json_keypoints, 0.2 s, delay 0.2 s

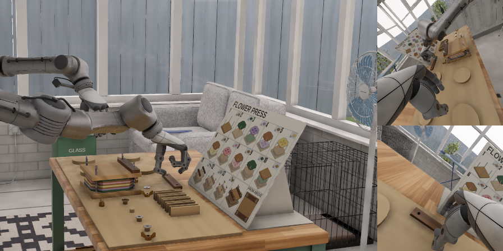R 845 31 39, 4 0 -100, 100 -4 4, 22, tips 15 24 123, 17 78 124, 7 47 80, -11 43 71. L 657 317 121, 0 0 -100, -51 86 0, 34, tips 14 -26 134, 25 -75 135, 6 -76 135, -11 -76 131. Base. Camera 274 -1629 526, 34 92 -19, 94 -34 3
{"right": {"points": [840.1, 30.8, 158.9, 823.4, 31.3, 38.2, 865.7, 29.7, 39.8], "thumb": [15.3, 23.8, 122.5], "index": [17.0, 77.6, 123.5], "middle": [6.9, 47.2, 79.8], "ring": [-10.8, 43.4, 71.0]}, "left": {"points": [656.5, 317.7, 241.0, 642.9, 340.3, 120.9, 670.4, 294.0, 121.1], "thumb": [14.5, -25.6, 134.1], "index": [24.8, -75.4, 135.2], "middle": [6.4, -76.0, 135.3], "ring": [-11.2, -76.0, 131.2]}, "base": [0.0, 0.0, 0.000]}

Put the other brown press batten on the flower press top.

{"right": {"points": [840.8, 30.9, 143.6, 824.1, 31.4, 22.9, 866.5, 29.9, 24.5], "thumb": [15.6, 23.8, 122.6], "index": [17.1, 77.3, 123.5], "middle": [6.9, 47.2, 79.5], "ring": [-10.8, 43.4, 71.1]}, "left": {"points": [656.4, 317.4, 241.1, 642.8, 340.0, 120.9, 670.3, 293.7, 121.2], "thumb": [14.6, -25.6, 134.1], "index": [24.8, -76.1, 135.2], "middle": [6.4, -75.8, 136.1], "ring": [-11.2, -76.3, 131.3]}, "base": [0.0, -0.1, 0.000]}
